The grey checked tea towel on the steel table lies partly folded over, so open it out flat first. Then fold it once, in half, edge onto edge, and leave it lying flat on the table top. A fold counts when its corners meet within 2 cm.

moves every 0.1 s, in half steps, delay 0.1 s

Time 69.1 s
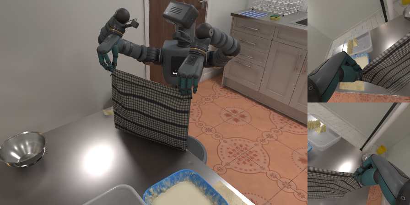C533 R453612486508599488427498432000t514539625i519551626m504550626r488547622l472550609e440604556 L525616447499600500553500585000t513457624i517445627m504448626r487453622l472451609e582598509

hold
L503498502
R501500506
hold
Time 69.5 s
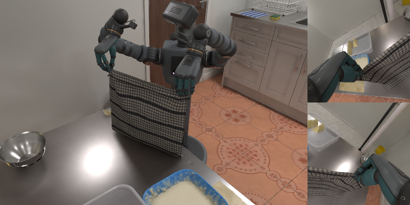C533 R453611486507599487427497432000t514539625i519551626m504550626r488547622l472550609e440604556 L524616447499600500553501585000t513457624i517445627m504448626r487453622l472451609e581598509

hold
hold
hold
hold
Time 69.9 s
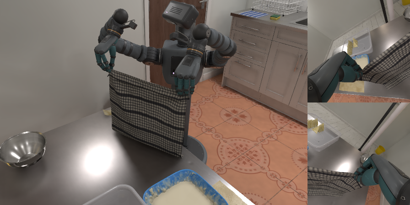C533 R453612486507599487427497432000t514539625i519551626m504550626r488547622l472550609e440604556 L524616447499600500553501585000t513457624i517445627m504448626r487453622l472451609e581599509

hold
hold
hold
hold
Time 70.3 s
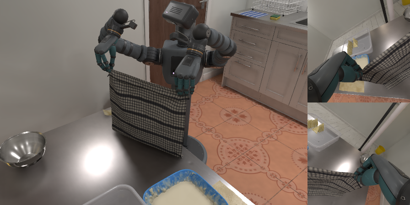C533 R453612486507599487427497432000t514539625i519551626m504550626r488547622l472550609e440604556 L524616447499600500553501585000t513457624i517445627m504448626r487453622l472451609e581599509

hold
hold
hold
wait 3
R506502513501498498500 L509500511
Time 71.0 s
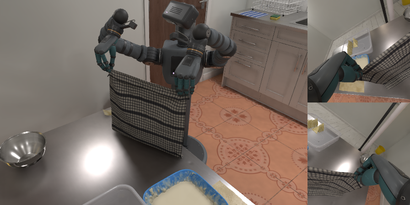C533 R453612486507599487427497432000t514539625i519551626m504550626r488547622l472550609e440604556 L524616447499600500553501585000t513457624i517445627m504448626r487453622l472451609e581599509

R509504523498494496500 L515502522e532494502
R514506533496490495500 L519504529e543492504
R515508539496488495500 L522506536498500499500
R517508540496486495500 L521508538
